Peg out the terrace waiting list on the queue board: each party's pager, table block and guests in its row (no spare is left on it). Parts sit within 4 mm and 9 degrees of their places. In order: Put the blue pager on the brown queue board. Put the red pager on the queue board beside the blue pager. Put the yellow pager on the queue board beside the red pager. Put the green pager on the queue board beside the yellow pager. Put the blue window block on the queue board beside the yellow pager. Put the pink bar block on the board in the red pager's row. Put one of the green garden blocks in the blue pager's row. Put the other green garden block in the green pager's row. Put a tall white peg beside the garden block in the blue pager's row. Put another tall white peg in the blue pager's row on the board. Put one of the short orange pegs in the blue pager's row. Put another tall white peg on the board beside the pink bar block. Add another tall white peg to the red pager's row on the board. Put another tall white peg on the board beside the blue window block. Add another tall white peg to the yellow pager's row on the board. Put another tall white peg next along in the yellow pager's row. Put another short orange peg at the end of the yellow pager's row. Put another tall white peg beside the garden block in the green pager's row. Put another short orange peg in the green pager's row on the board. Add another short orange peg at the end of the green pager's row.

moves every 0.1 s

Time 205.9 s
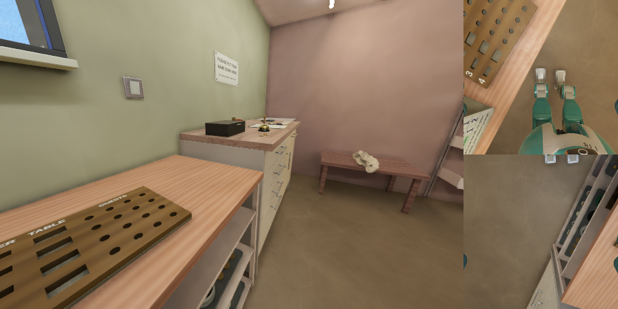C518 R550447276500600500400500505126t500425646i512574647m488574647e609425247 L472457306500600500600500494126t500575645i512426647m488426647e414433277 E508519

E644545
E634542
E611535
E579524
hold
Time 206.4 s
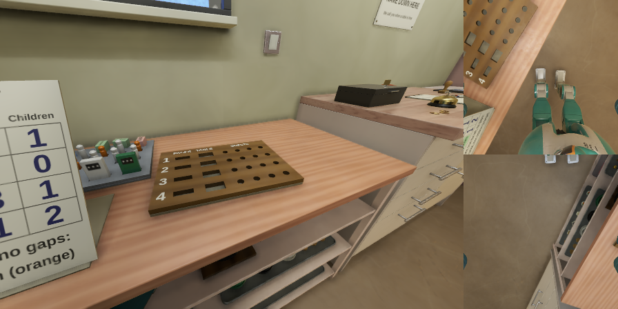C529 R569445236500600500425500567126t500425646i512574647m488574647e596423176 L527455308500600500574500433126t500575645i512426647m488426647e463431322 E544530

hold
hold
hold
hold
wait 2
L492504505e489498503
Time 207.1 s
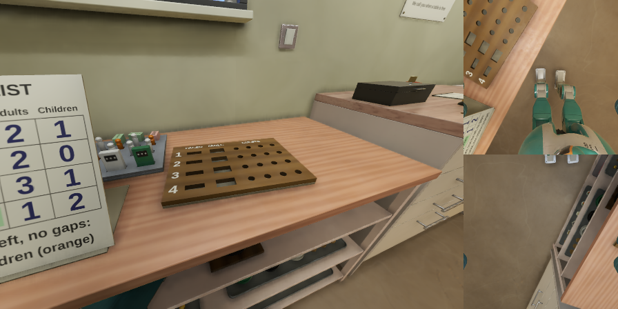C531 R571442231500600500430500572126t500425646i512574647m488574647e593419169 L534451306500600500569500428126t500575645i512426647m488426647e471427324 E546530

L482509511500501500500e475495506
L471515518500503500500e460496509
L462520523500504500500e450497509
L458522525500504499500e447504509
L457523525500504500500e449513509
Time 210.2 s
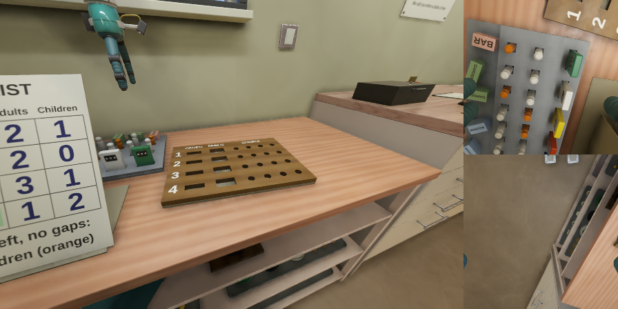C531 R571441231500600500430500572126t500425646i512574647m488574647e593419169 L427509364499600500545500411109t500564646i512438647m488438647e385440306 E546530

L471513483500472499500t500493500i500511500m500511500
L471514483500469499500t500494500i500511500m500511500
L473513485500468500500t500495500i500511500m500511500e488497480
L475512486500468500500t500494500i500511500m500511500e490498482
L476511486500468500500t500493500i500511500m500511500e492496482
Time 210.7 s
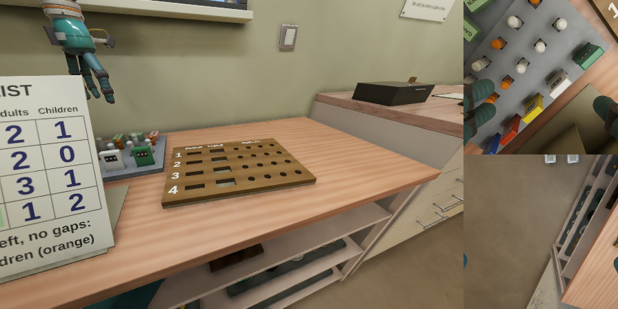C531 R571442231500600500430500572126t500425646i512574647m488574647e593419169 L413517355500600500587500451083t500554646i512454647m488454647e378438294 E546530

L477511486500468500500t500492500i500511500m500511500e494495484
L478509488500468500500t500491500i500512500m500512500e495495485
L479509488500468500500t500491500i500512500m500512500e496496486
L479510488499468500500t500491500i500512500m500512500
L479510488500468500500t500491500i500513500m500513500
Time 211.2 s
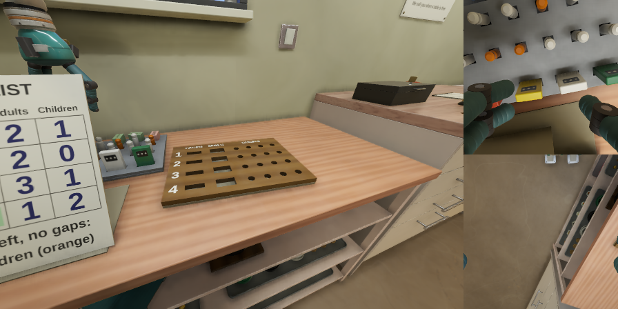C531 R571441231500600500430500572126t500425646i512574647m488574647e594419170 L401522349500600500599500510053t500541646i512471647m488471647e376435286 E546531

L479510488500468500500t500489500i500511500m500511500
L480509488500468500500t500488500i500506500m500506500
L480509488500468500500t500487499i500504499m500504499e498497489
L480510488500469500500t500490499e497498490
L479510488500468500500t500494498i500506498m500506498e499496491
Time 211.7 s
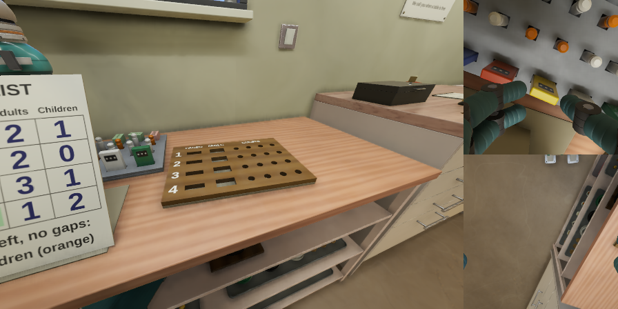C531 R571441231500600500430500572126t500425646i512574647m488574647e593419169 L390527342500600500576500565028t500525645i512480646m488480646e375432280 E546531

L478509488500468500500t500497500i500501500m500501500e500495492
L479510488500468500500t500496499i500502500m500502500
L478510487500468500500t500488497i500507498m500507498e505489498
L477511486500468500500t500499500i500501500m500501500e507488501
L475512486500468501500t500494499i500504499m500504499e509488504
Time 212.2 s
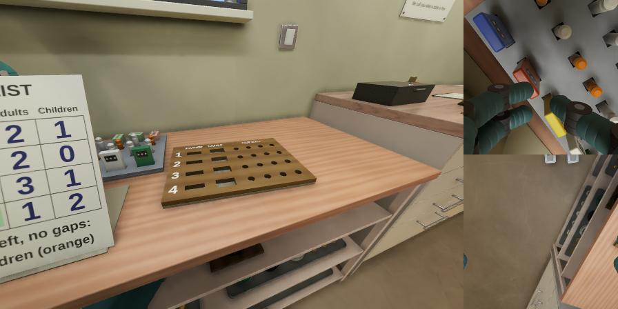C531 R571442231500600500430500572126t500425646i512574647m488574647e593419169 L379532336501600500531500595014t500516643i512486645m488486645e376428278 E546530

L474513485500468500500t500504502i500495502m500495502e510489508
L472514483500469500500e509491509
L470514482500471500500e507494510
L474512485500477500500e504499508
L480508489500484500500i500499500m500499500e501501506
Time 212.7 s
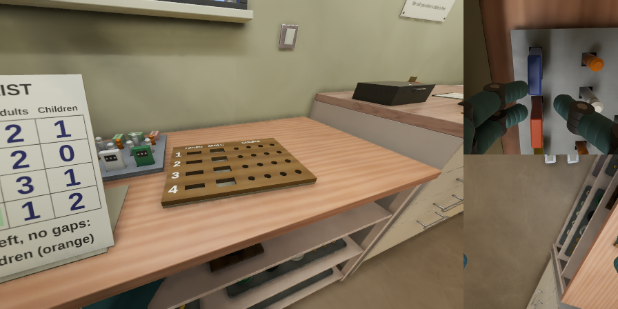C531 R571441231500600500430500572126t500425646i512574647m488574647e593419170 L363539327501600500474500596022t500520645i512481647m488481647e380424282 E546530

L490504494
L497501498500498501500
L500501500
hold
hold
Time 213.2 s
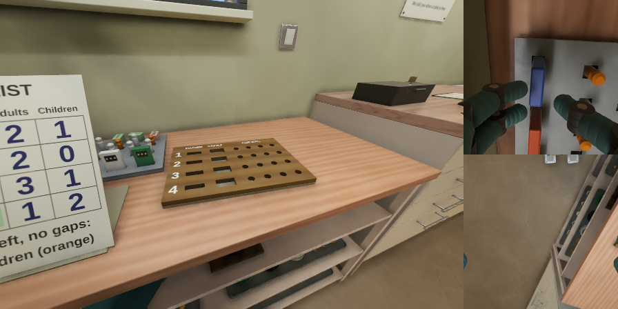C531 R571442231500600500430500572126t500425646i512574647m488574647e593419169 L362540326500600500470500595022t500520645i512481647m488481647e380424283 E546530

L501502499500501500500
L501504497500502500500
L501508498500502500500
L501513499
L500520499500501500500
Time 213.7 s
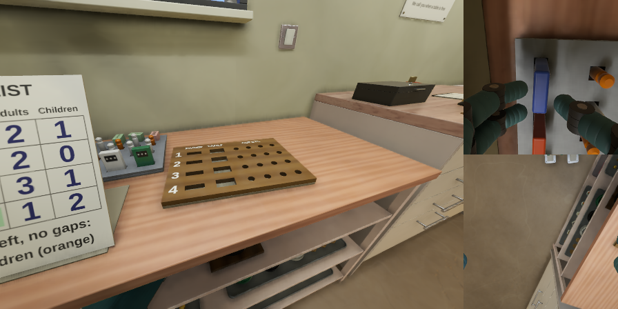C531 R571442231500600500430500572126t500425646i512574647m488574647e593419169 L362545325500600500472500596022t500520645i512481647m488481647e380426285 E546530

L500523500
L500518501
L500511500
L500505500
hold
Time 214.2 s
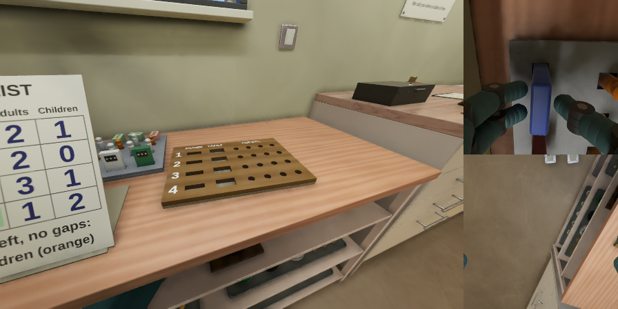C531 R571442231500600500430500572126t500425646i512574647m488574647e593419169 L362552325500600500472500596022t500520645i512481647m488481647e379430290 E546530

hold
Lt500496500i500505500m500505500
hold
Lt500495500i500505500m500505500
Lt500499500i500502500m500502500
Lt500495498i500504498m500504498
Lt500491496i500507497m500507497
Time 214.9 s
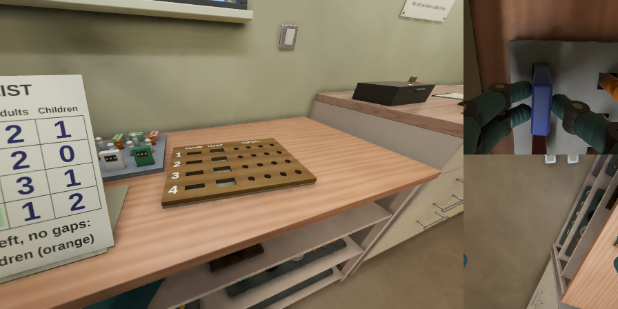C531 R571442231500600500430500572126t500425646i512574647m488574647e593419169 L362552325500600500473500596013t500516645i512485647m488485647e379430290 E546530

L500499500t500489495i500509496m500509496
L500490500t500490496i500508497m500508497
L501479500
L505466504
L511458509
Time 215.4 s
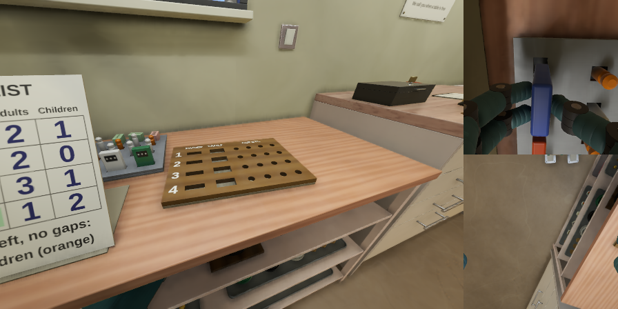C531 R571442231500600500430500572126t500425646i512574647m488574647e593419169 L363543326500600500473500596011t500515644i512487646m488487646e381425286 E546530

L521461517e509482487
L532469525
L539478530500501499500
L543484531
L546490530500501499500
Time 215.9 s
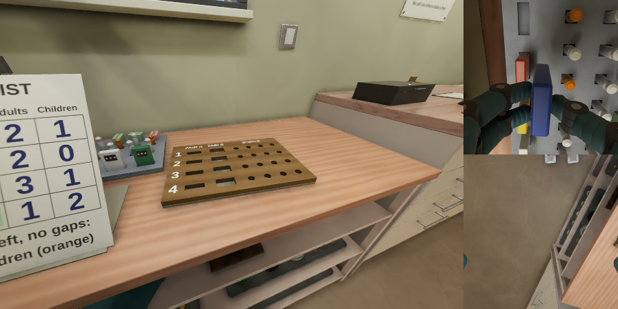C531 R571441231500600500430500572126t500425646i512574647m488574647e593419170 L380527339500600500474500596011t500515644i512487646m488487646e387418286 E546530

L547493528
L548495526500501499500e505506519
L549496524e504509519
L550498523e504511521
L551500520500501499500
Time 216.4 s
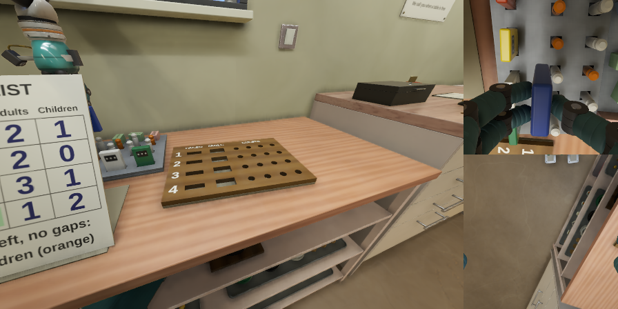C531 R571442231500600500430500572126t500425646i512574647m488574647e594419170 L406525353500600500475500597011t500515644i512487646m488487646e390421297 E546531

L552500518
L553502516500501500500
L553503514500501500500
L553504512500501499500
L554507509
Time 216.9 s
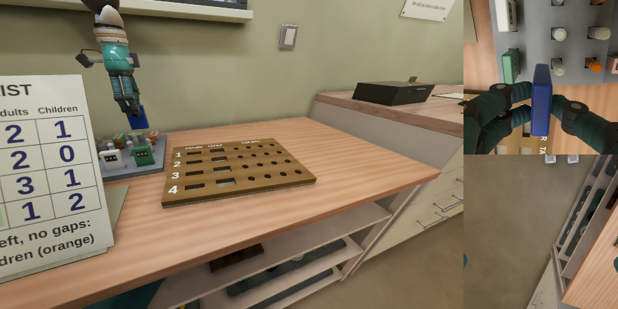C531 R571442231500600500430500572126t500425646i512574647m488574647e593419169 L435526361500600500477500597011t500514644i512487646m488487646e393434310 E546530

L554509507
L553513505500501500500
L551518503
L547525501
L539530500
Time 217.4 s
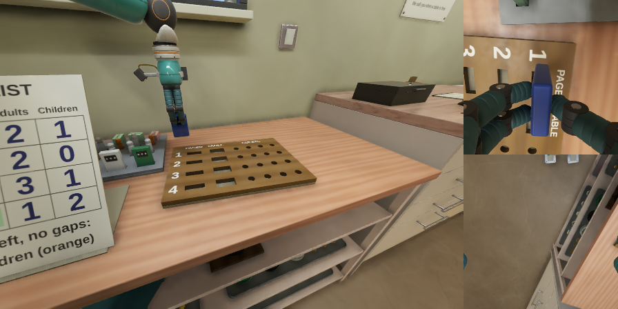C531 R571442231500600500430500572126t500425646i512574647m488574647e593419169 L463535363500600500479500598011t500514644i512487646m488487646e401459326 E546530

L524529499500501500500
L511524499
L503513499
L500505499
hold
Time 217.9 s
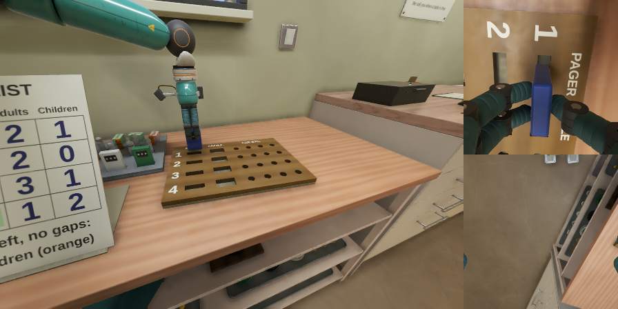C531 R571442231500600500430500572126t500425646i512574647m488574647e593419169 L469545363500600500479500598011t500514644i512487646m488487646e406469329 E546530

hold
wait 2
L499500500
L498502500
L497504501
L497505501
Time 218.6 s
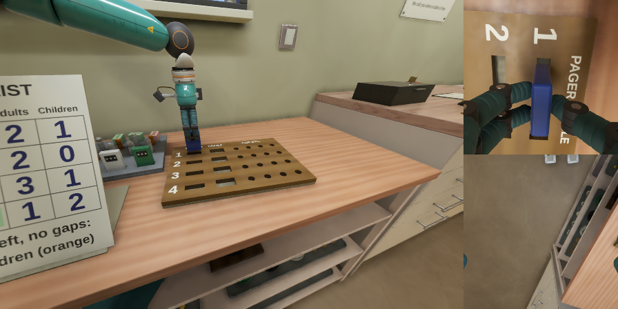C531 R571442231500600500430500572126t500425646i512574647m488574647e593419169 L469546363500600500479500598011t500514644i512487646m488487646e406469329 E546530

L499505501
L500505500
L500505500
L500505500
L500505500
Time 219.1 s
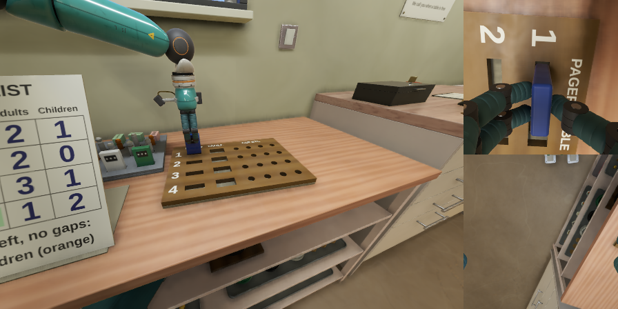C531 R571442231500600500430500572126t500425646i512574647m488574647e593419169 L468549364500600500480500598011t500514644i512487646m488487646e406470329 E546530

L500505500
L500505500
L500505500
L500505500
L500504500
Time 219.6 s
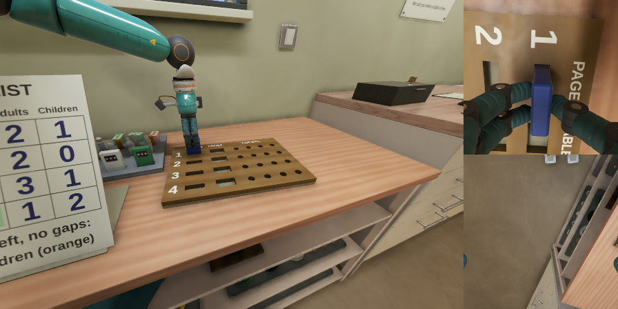C531 R571442231500600500430500572126t500425646i512574647m488574647e593419169 L468551364500600500479500598011t500514644i512487646m488487646e406472330 E546530

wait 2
Lt500492497i500506498m500506498
Lt500497499i500502499m500502499
Lt500501500i500499500m500499500
Lt500502500i500498500m500498500
L500501500t500503500i500497500m500497500
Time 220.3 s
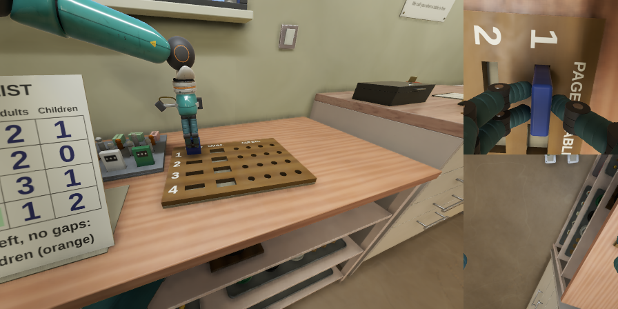C531 R571442231500600500430500572126t500425646i512574647m488574647e593419169 L468552364500600500479500598015t500516645i512485646m488485646e406472330 E546530

hold
Li500498500m500498500
Lt500502500i500498500m500498500
L500498500i500498500m500498500
L500491500t500502501
L499482499
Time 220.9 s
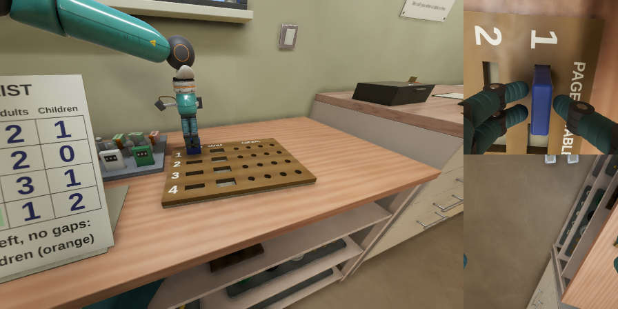C531 R571442231500600500430500572126t500425646i512574647m488574647e593419169 L468551364500600500480500598021t500519645i512481646m488481646e406471329 E546530

L488477495
L474476491
L461484486500499500500
L453494483
L449500481500498500500
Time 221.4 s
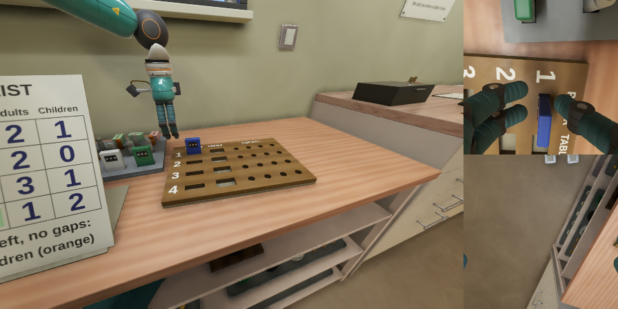C531 R571442231500600500430500572126t500425646i512574647m488574647e593419169 L453542358500600500479500598022t500520646i512481646m488481646e396453321 E546530

L449501481
L450501481500498500500
L450501482e499463477
L450501482500498500500e498471478
L450501482500498500500
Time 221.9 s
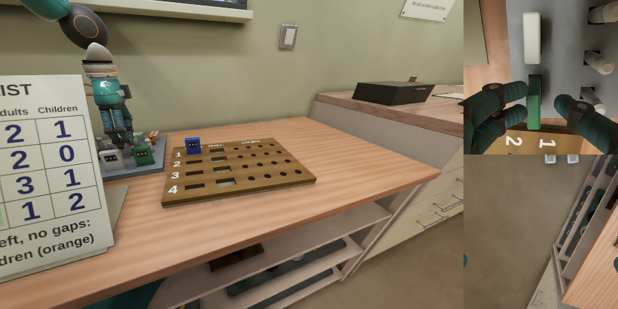C531 R571442231500600500430500572126t500425646i512574647m488574647e593419170 L425542348500600500475500597022t500520646i512481646m488481646e394429308 E546531

L449501481500498500500
L450502481499498500500
L450502481499498501500
L450502482
L451501482500499501500
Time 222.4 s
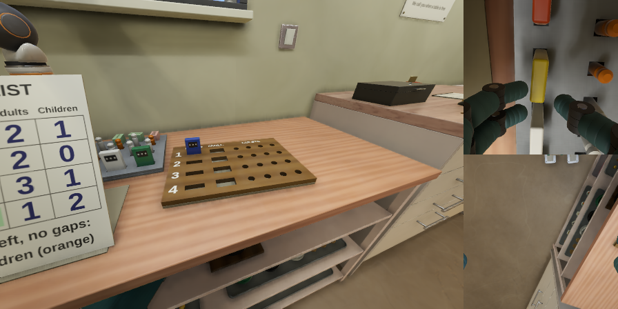C531 R571442231500600500430500572126t500425646i512574647m488574647e593419169 L398543337500600500471500596022t500520646i512481646m488481646e392422299 E546530

L452501482
L462501485e488502486
L474501490500500500500
L486500495
hold
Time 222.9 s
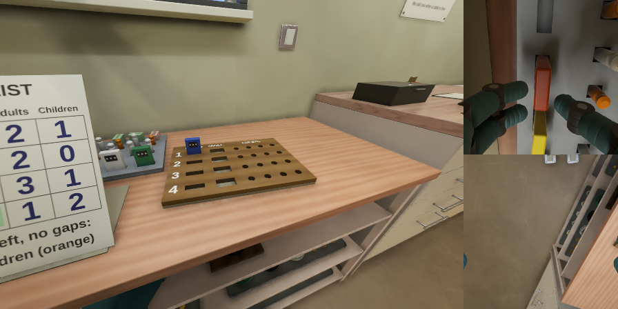C531 R571442231500600500430500572126t500425646i512574647m488574647e594419169 L381543331501600500470500595022t500520646i512481646m488481646e387422293 E546530

hold
hold
L500506500
L499512501
L499517501
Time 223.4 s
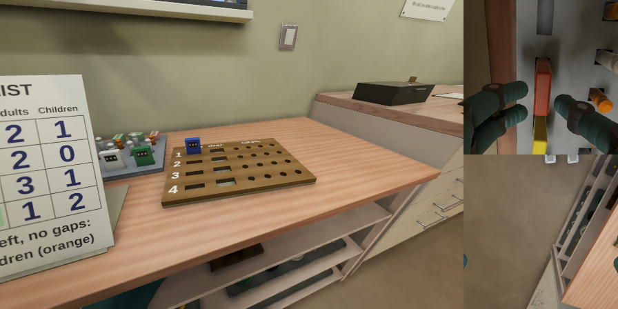C531 R571442231500600500430500572126t500425646i512574647m488574647e593419170 L380546331500600500470500595022t500520646i512481646m488481646e387423295 E546530

L500518501500501500500
L500514500
L500508500
L500503500
hold
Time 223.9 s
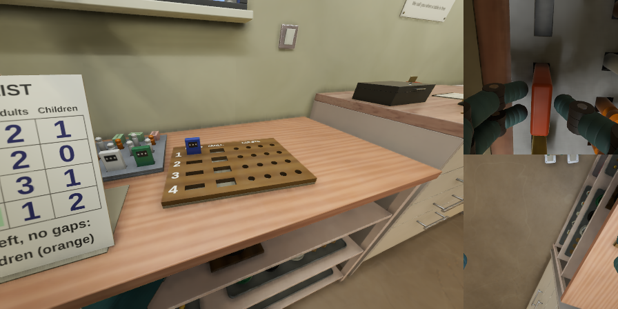C531 R571442231500600500430500572126t500425646i512574647m488574647e593419169 L380552331500600500471500596022t500520646i512481646m488481646e387427299 E546530

hold
Lt500496500i500503500m500503500
Lt500495500i500504500m500504500
Lt500495500
Lt500496500i500504500m500504500
Lt500497499i500501500m500501500
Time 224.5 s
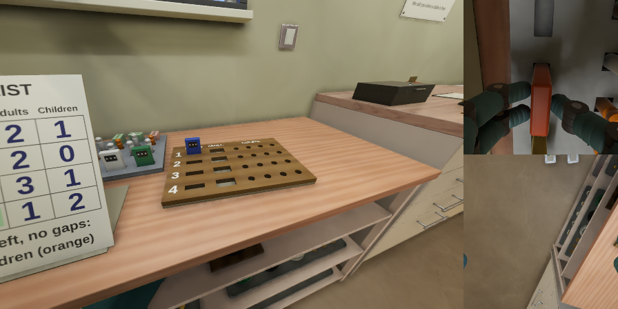C531 R571442231500600500430500572126t500425646i512574647m488574647e593419169 L380552331500600500471500596014t500516646i512485646m488485646e387427299 E546530

Lt500494498i500504499m500504499
Lt500489495i500507497m500507497
Li500508497m500508497
L500499500t500489496i500509497m500509497
L500491500
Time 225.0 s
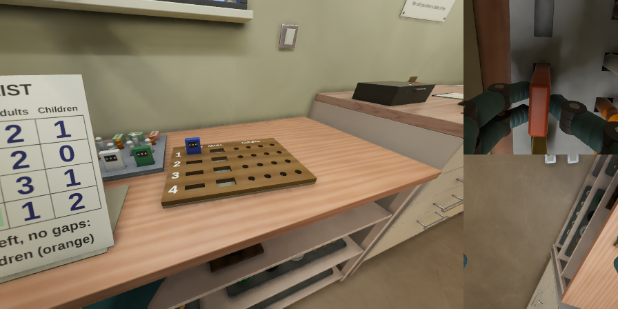C531 R571442231500600500430500572126t500425646i512574647m488574647e593419169 L380552331500600500471500596011t500513645i512485646m488485646e387427299 E546530

L500480500
L503467502
L508458505
L518459511500501500500
L530466518t500491496i500508497m500508497e508486490
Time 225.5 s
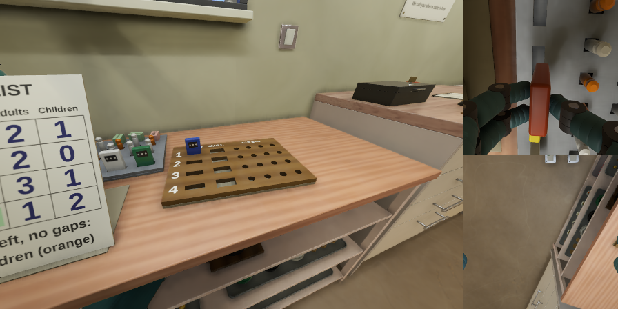C531 R571441231500600500430500572126t500425646i512574647m488574647e593419170 L383536333500600500471500596011t500513645i512486646m488486646e389417289 E546530

L539476522
L544485523500501500500
L546492522500502499500
L548496520
L550498517500501499500
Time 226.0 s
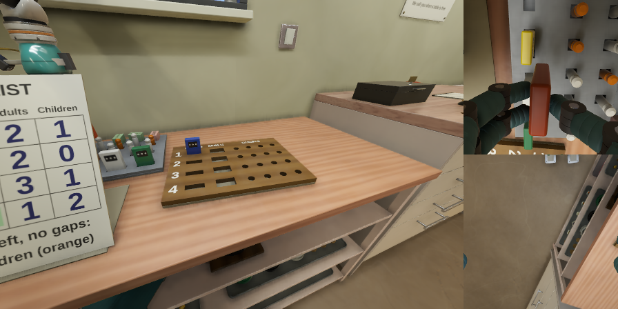C531 R571441231500600500430500572126t500425646i512574647m488574647e593419170 L408526345500600500474500596011t500513645i512486646m488486646e394416294 E546530

L551500515
L551500513500502499500e502515521
L551500511
L552500508
L552502505500501500500
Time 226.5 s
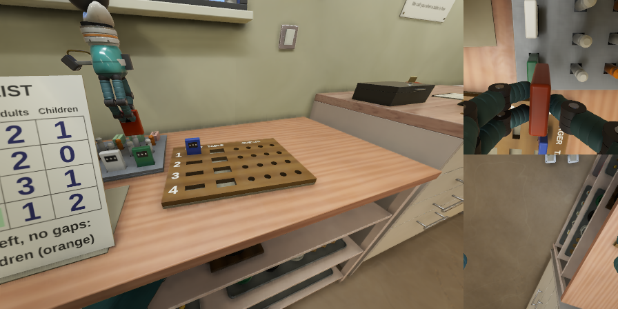C531 R571442231500600500430500572126t500425646i512574647m488574647e593419169 L435527351500600500476500597011t500513645i512486646m488486646e396425306 E546530

L552504503500502499500
L552508501500502499500
L550514498
L547520497e506575531
L540528496500501499500e517565524
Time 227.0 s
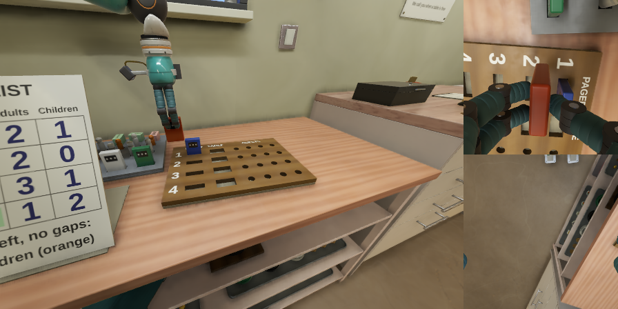C531 R571442231500600500430500572126t500425646i512574647m488574647e594419169 L462533352500600500479500598011t500513645i512486646m488486646e396457322 E546530

L532534495
L519529496501501500500
L507525496
L501513499
hold
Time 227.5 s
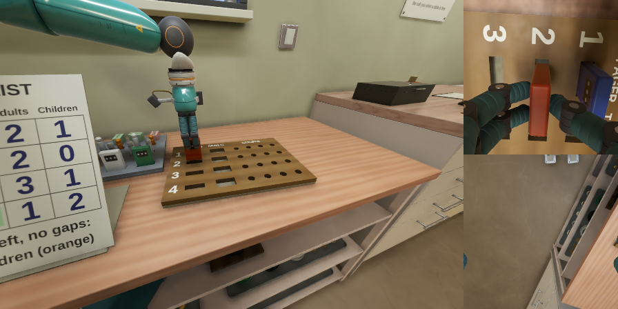C531 R571441231500600500430500572126t500425646i512574647m488574647e593418169 L471546350500600500480500598011t500513645i512486646m488486646e402474327 E546530

hold
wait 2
L500500500
L500502500
L500504499
L500505499500499500500
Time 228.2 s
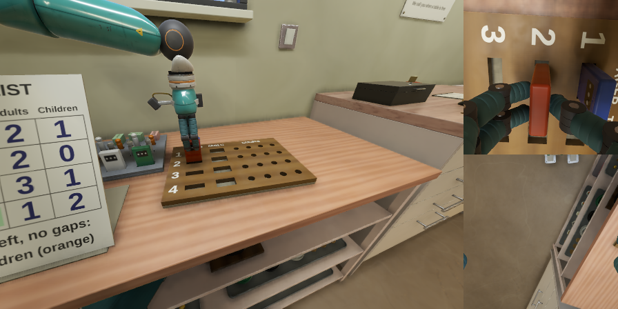C531 R571441231500600500430500572126t500425646i512574647m488574647e593418169 L471548350500600500480500598011t500513645i512486646m488486646e402474327 E546530

L500505499
L500505500
L500505500
L500505500
L500505500
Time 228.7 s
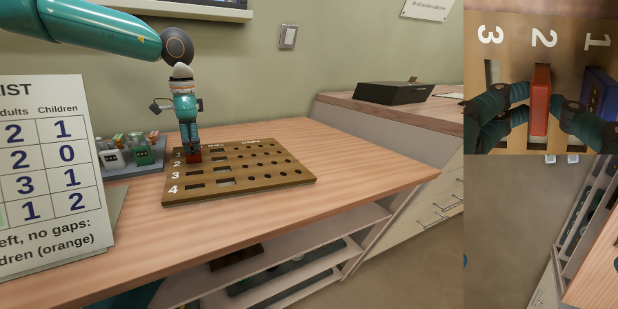C531 R571441231500600500430500572126t500425646i512574647m488574647e593418169 L471550350500600500479500598011t500513645i512486646m488486646e402476327 E546530

L500505500
L500505500
hold
hold
Lt500493497i500506498m500506498
Lt500498499i500502499m500502499
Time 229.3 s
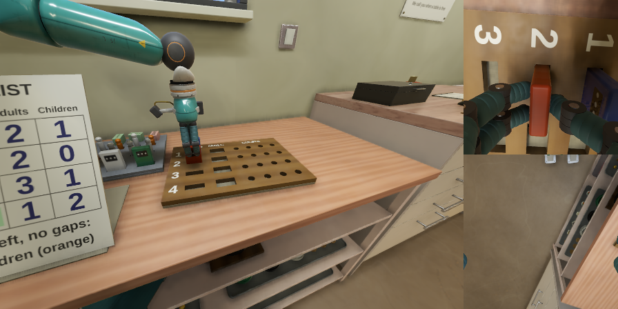C531 R571441231500600500430500572126t500425646i512574647m488574647e593418169 L471552350500600500479500598011t500514645i512486646m488486646e402477327 E546530

Lt500501500i500499500m500499500
Lt500502500i500498500m500498500
Lt500503500i500496500m500496500
Lt500503500
Lt500503500i500498500m500498500
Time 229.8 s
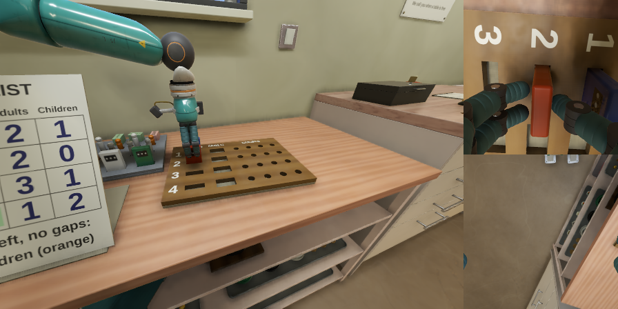C531 R571441231500600500430500572126t500425646i512574647m488574647e593418169 L471552350500600500479500598019t500518645i512482646m488482646e402477327 E546530

Lt500503500
L500499500i500499500m500499500
L500490500
L498480500
L483475503
L465478506500499500500
